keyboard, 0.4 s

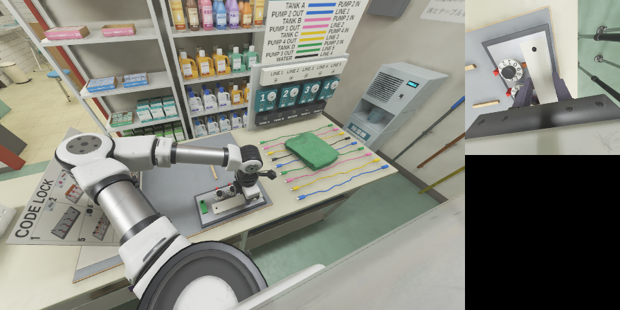R 49 555 293, 0 100 0, 36 0 -93, 39. Base. Camera 630, 0 73 68, 100 0 0

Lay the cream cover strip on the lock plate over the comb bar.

> f16 x9
